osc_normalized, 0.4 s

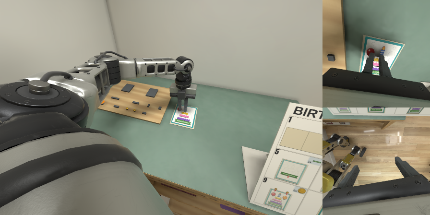R 319 -271 1037, 0 0 -100, 71 -71 0, 100. L 478 346 871, -4 -16 -99, 53 -84 12, 15. Base. Head 49 44. Camera 94 62 1324, 47 55 -69, 75 -66 0

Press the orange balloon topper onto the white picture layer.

[0.000, 0.000, 0.000, 0.000, 0.000, 0.000, -0.81, -0.059, 0.066, 0.094, 0.000, 0.000, 0.000, 0.37, 0.000, 0.000, 0.000, 0.000, 0.000]
